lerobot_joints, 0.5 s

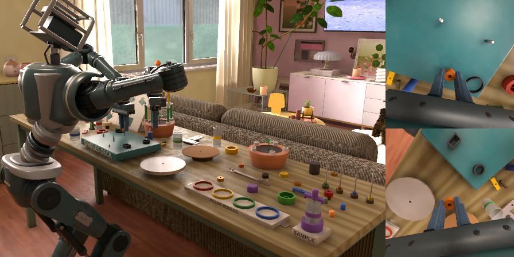R joints 119 58 -111 129 -75 84 -77, 339 -213 149, -1 0 -100, 58 81 -1, 20. L joints 113 21 -117 116 -78 65 -87, 359 51 78, 0 0 -100, -10 100 0, 21. Torso joints 289. Base. Camera -631 -1468 562, 66 70 -26, 73 -69 0
{"right_j1.pos": 118.8, "right_j2.pos": 57.9, "right_j3.pos": -110.7, "right_j4.pos": 129.4, "right_j5.pos": -75.2, "right_j6.pos": 84.3, "right_j7.pos": -76.7, "right_grip.pos": 18, "left_j1.pos": 112.8, "left_j2.pos": 20.8, "left_j3.pos": -117.0, "left_j4.pos": 116.0, "left_j5.pos": -77.7, "left_j6.pos": 65.0, "left_j7.pos": -87.1, "left_grip.pos": 19, "t1.pos": 288.5, "forward.pos": 0.0, "left.pos": 0.0, "turn_left.pos": 0.0}

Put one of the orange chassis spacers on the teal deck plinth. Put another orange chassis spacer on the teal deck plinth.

{"right_j1.pos": 118.7, "right_j2.pos": 57.9, "right_j3.pos": -110.8, "right_j4.pos": 129.2, "right_j5.pos": -75.3, "right_j6.pos": 84.2, "right_j7.pos": -76.8, "right_grip.pos": 9, "left_j1.pos": 111.7, "left_j2.pos": 20.2, "left_j3.pos": -118.4, "left_j4.pos": 115.7, "left_j5.pos": -79.2, "left_j6.pos": 63.5, "left_j7.pos": -86.6, "left_grip.pos": 10, "t1.pos": 289.1, "forward.pos": 0.0, "left.pos": -0.1, "turn_left.pos": 0.0}
